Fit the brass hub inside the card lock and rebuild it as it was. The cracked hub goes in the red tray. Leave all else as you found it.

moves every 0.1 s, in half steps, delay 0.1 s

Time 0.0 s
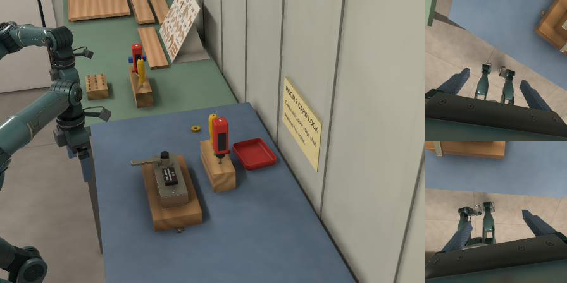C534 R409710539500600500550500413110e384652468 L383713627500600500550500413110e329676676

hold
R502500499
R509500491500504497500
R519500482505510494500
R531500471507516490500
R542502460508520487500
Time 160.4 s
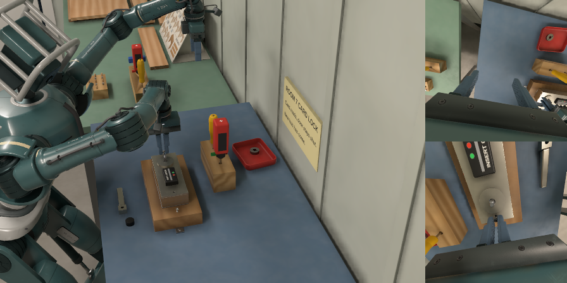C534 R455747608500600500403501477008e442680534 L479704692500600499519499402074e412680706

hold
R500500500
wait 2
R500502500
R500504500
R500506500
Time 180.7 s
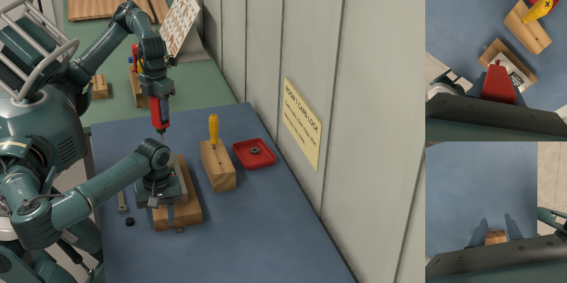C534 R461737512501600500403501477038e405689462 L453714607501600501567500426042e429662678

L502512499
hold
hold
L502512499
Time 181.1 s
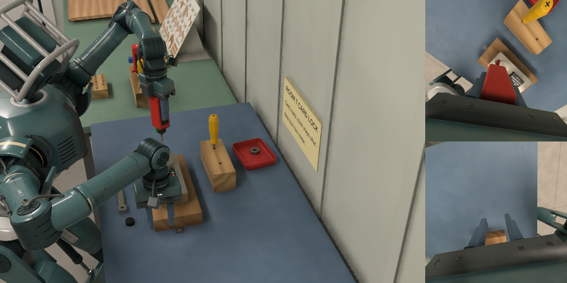C534 R461737512501600500403501477038e405689462 L453714607501600501568500426042e429662678

hold
hold
hold
hold
L500514500
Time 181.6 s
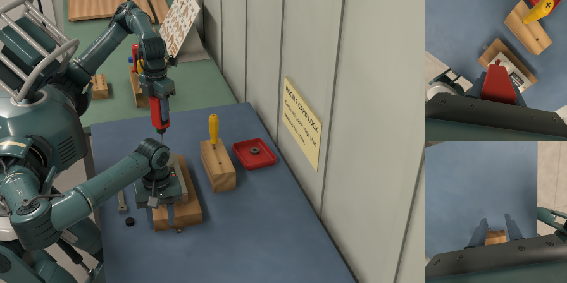C534 R461737512501600500403501477038e405689462 L453714607501600501569500427042e429662677

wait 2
L502506499
L502498499498502501500
L502494499498498501500
R500500500 L499490498499496498500
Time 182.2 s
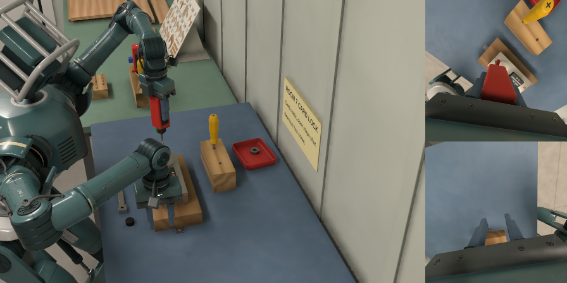C534 R461737512501600500403501477038e405689462 L454714607500600501569500427042e429662678

L499486498499494498500
L499482498499492498500
L500472500e489484495
L501460492e491480487
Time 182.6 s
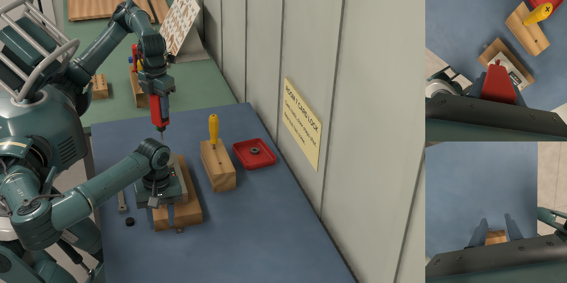C534 R461737512501600500403501477038e405689462 L453711607501600500572499431042e428662678

L508458463e505478459
L517468431500502500500e520480432
L522488410500504500500e528486416
L522504403500506500500e531494409
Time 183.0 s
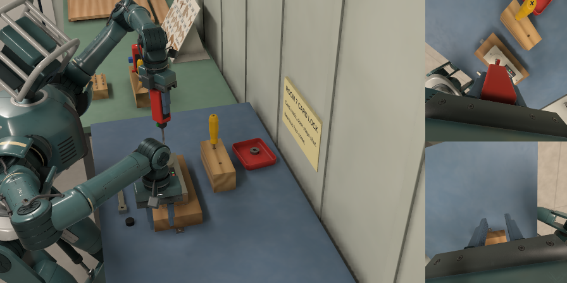C534 R461737512501600500403501477038e405689462 L456704597501600500571500430042e429657669

L522512400e527500404
L523512402500504500500e523506405
L523512405499504498500e517512404
L520510412499504498500e512514410
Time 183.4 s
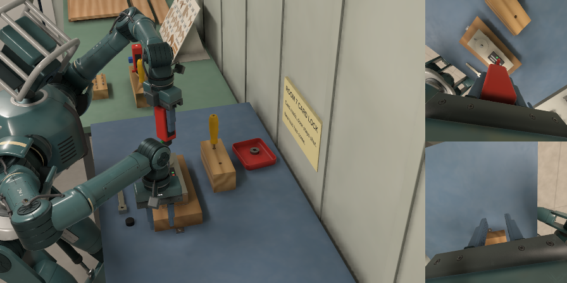C534 R461737512501600500403501477038e405689461 L461706576500600501569500428042e435657649

L516508430e506514427
L511506450498502501500e503510449
L507502475
hold
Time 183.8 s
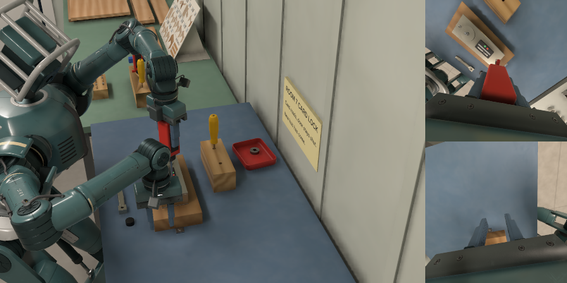C534 R461737511501600500403501477038e405689461 L464708562500600500568500426042e437660633

hold
hold
hold
L500510500500500497500
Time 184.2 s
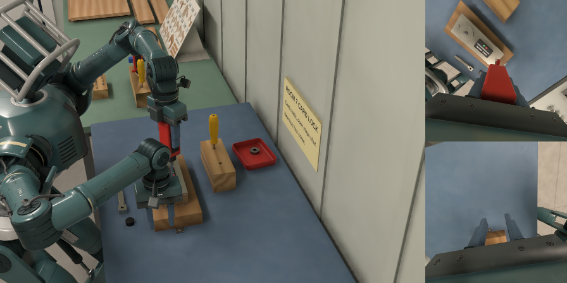C534 R461737512501600500403501477038e405689461 L464708562500600500568500426042e437660632

L500520503
L500522503
L500518500
L500516500
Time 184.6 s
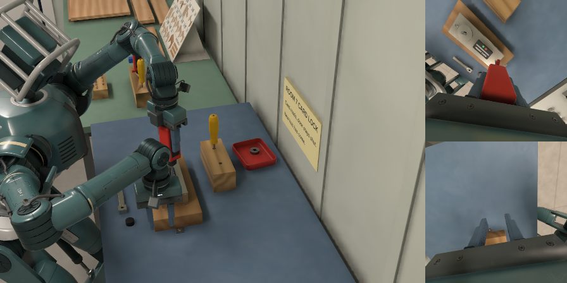C534 R461737512501600500403501477038e405689461 L464712562501600500568499426042e437661633

L500514500
L502514499
hold
hold
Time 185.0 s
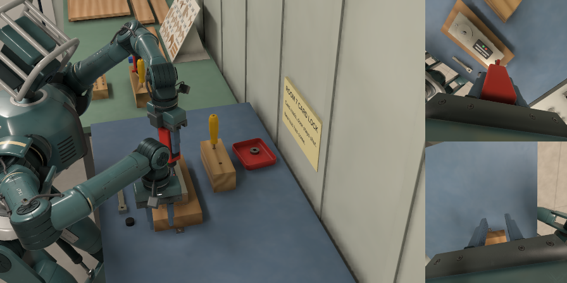C534 R461737512501600500403501477038e405689461 L464713562501600500568499427042e438661633

hold
hold
hold
hold
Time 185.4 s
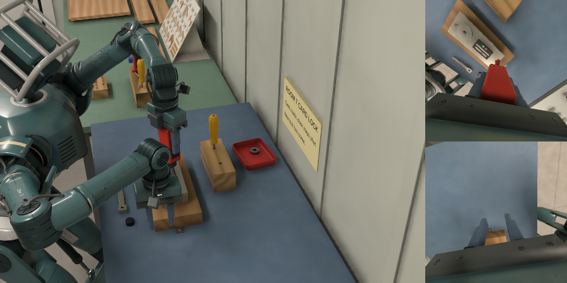C534 R461737512501600500403501477038e405689461 L464713562501600500568499427042e438661633

hold
hold
hold
hold
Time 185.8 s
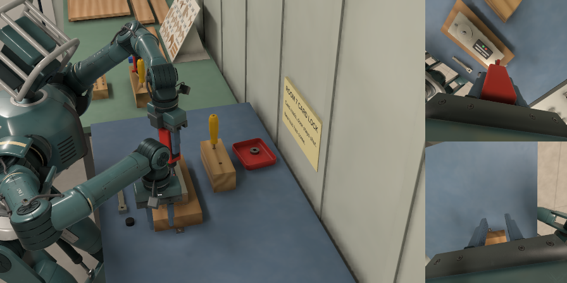C534 R461737512501600500403501477038e405689461 L464713562501600500568499427042e438661633

hold
hold
hold
hold
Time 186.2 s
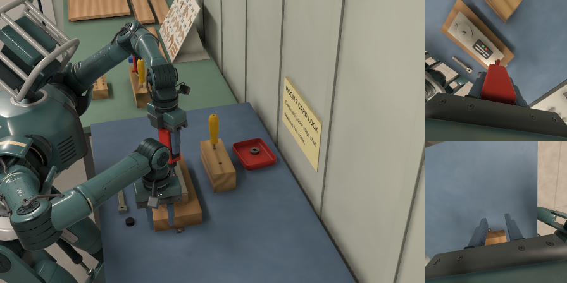C534 R461737512501600500403501477038e405689461 L464713562501600500568499427042e438662633

L502510499
hold
hold
hold
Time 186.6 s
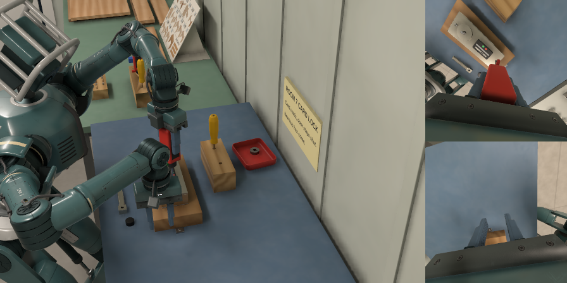C534 R461737512501600500403501477038e405689461 L464713562501600500568500427042e438662633

hold
hold
L502510499
hold
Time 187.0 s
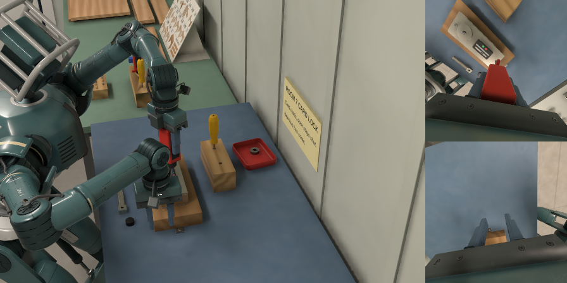C534 R461737512501600500403501477038e405689461 L464713562501600500568500427042e438662633

L502512499
hold
hold
L502512499
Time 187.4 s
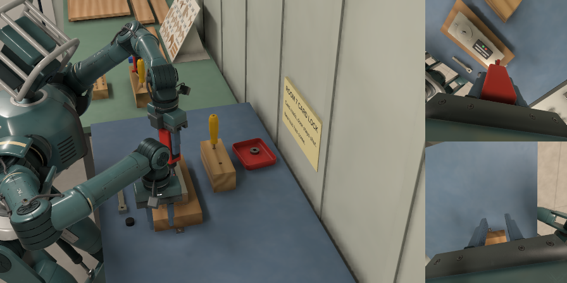C534 R461737512501600500403501477038e405689461 L464713562501600500568500427042e438662633

hold
hold
L502512499
hold
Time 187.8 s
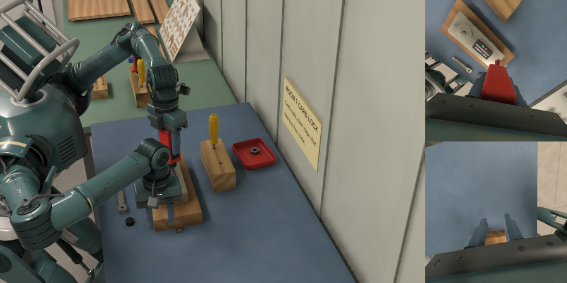C534 R461737512501600500403501477038e405689461 L464714562501600500568500427042e438662633

hold
hold
hold
hold
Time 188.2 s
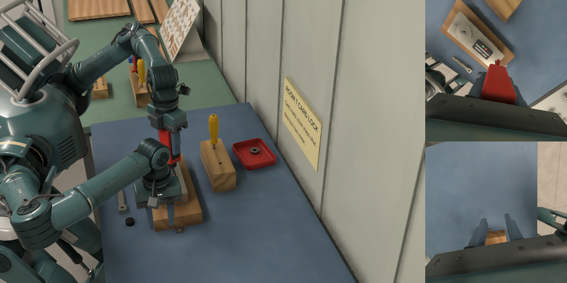C534 R461737512501600500403501477038e405689461 L464714562501600500568500427042e438662633

L502512499
hold
hold
hold
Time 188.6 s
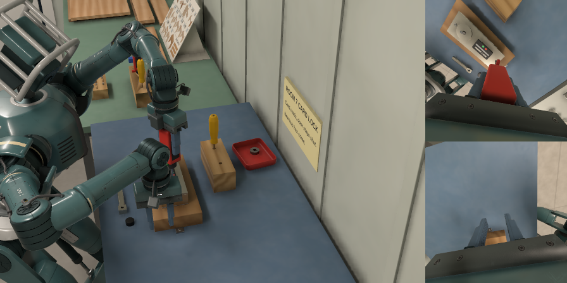C534 R461737512501600500403501477038e405689461 L464714562501600500568500427042e438662633

hold
hold
L500512500
hold
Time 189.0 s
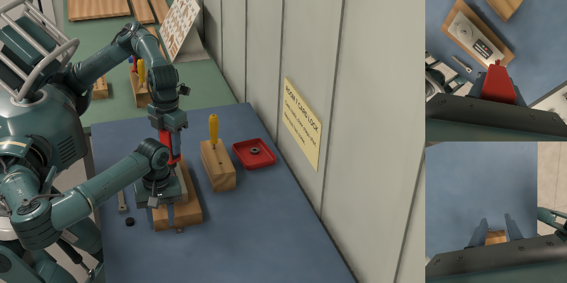C534 R461737512501600500403501477038e405689461 L464714562501600500569500427042e438662633

L502514499
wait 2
L502506499
L502498499500502500500
L500494500500498500500
L500488500499496498500
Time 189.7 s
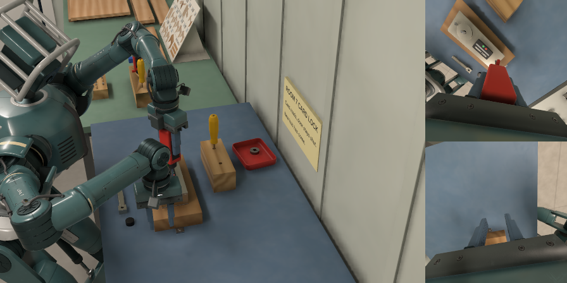C534 R461737512501600500403501477038e405689461 L464714562500600500569500428042e438662633

L500484500499494498500
L500478500499494498500
L505468506500498500500
L516458518500504500500
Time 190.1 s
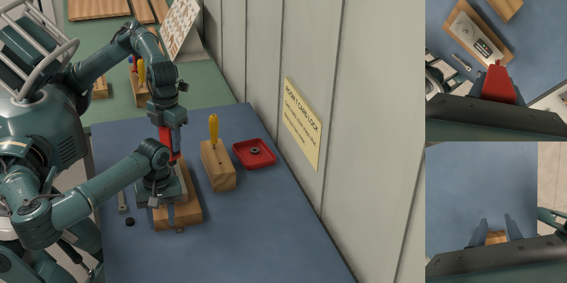C534 R461737512501600500403501477038e405689461 L464711562501600500572499430042e437661633

L537474545500518500500
R498502504 L560498570500528500500
R488508521 L570512583501532502500
R475514540 L570512583502534499500e513520549
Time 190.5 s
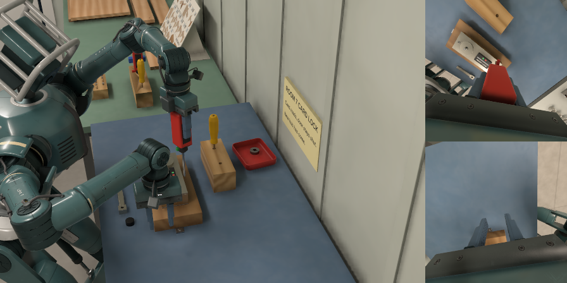C534 R460737512501600500403501477038e405689461 L474707573501600499561499420042e439662638

R458520562497500500500e515488511 L568510581502534499500e510518545
R449526576e527486520 L568510581500534500500
R445528584e533484525 L568512581500532500500
R443530588500500500500 L565512577502530499500
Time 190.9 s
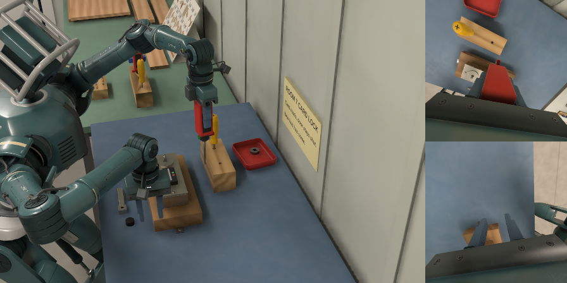C534 R453741524501600498403501477038e408687464 L487709588501600499541499409042e442666648

R443530588 L550508560502526499500
R444530587498500501500 L535504542500518500500
R443530585 L518500522500510500500
R443530585e561482574
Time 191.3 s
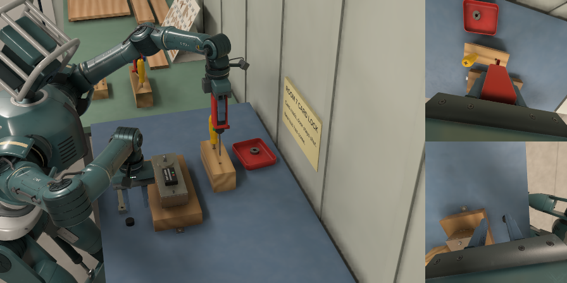C534 R441747543501600497403501476038e419684473 L498712602501600500524499403042e444671653

R445528584499500498500
R447526580
R458522565500502500500
R471516545
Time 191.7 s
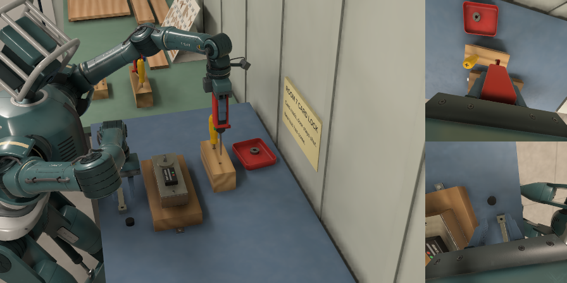C534 R428754563502600496403501476038e432680490 L499712603501600500522499403042e444671653

R485508523
hold
hold
hold
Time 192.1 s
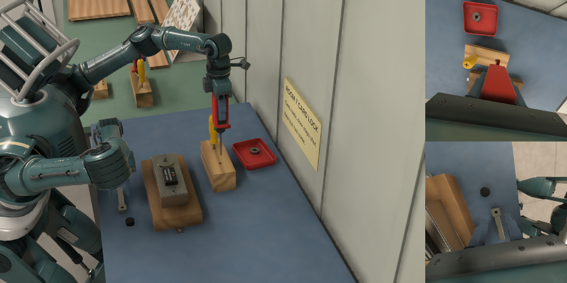C534 R425756567502600496403501477038e436680498 L499712603501600500522499403042e444671653

hold
R500522500 L499512498
R501544502 L496526495
R501556502 L498532497
